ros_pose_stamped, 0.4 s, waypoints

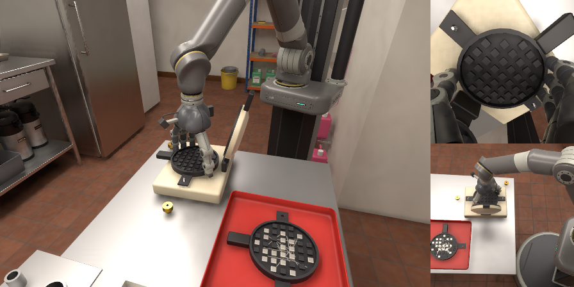R 622 -65 73, 0 -1 -100, -36 -93 1, 143, tips 0 -84 177, 30 77 179, 0 83 178, -30 76 179. Base. Camera 1097 368 497, -69 -51 -51, -60 80 0
pose: {position: {x: 0.6217, y: -0.0649, z: 0.0733}, orientation: {x: 0.983, y: -0.185, z: -0.001, w: 0.004}}
gripper: {position: 0.1433}
thumb: {thumb_x: 0.0000, thumb_y: -0.0839, thumb_z: 0.1768}
index: {index_x: 0.0303, index_y: 0.0769, index_z: 0.1789}
middle: {middle_x: 0.0000, middle_y: 0.0827, middle_z: 0.1782}
ring: {ring_x: -0.0303, ring_y: 0.0764, ring_z: 0.1791}
base: {forward: 0.0000, left: 0.0000, turn_left: 0.000}

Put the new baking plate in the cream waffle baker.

pose: {position: {x: 0.6217, y: -0.0650, z: 0.0721}, orientation: {x: 0.983, y: -0.186, z: -0.002, w: 0.006}}
gripper: {position: 0.1444}
thumb: {thumb_x: 0.0000, thumb_y: -0.0852, thumb_z: 0.1767}
index: {index_x: 0.0303, index_y: 0.0790, index_z: 0.1788}
middle: {middle_x: 0.0000, middle_y: 0.0848, middle_z: 0.1782}
ring: {ring_x: -0.0303, ring_y: 0.0786, ring_z: 0.1791}
base: {forward: 0.0001, left: 0.0000, turn_left: 0.000}
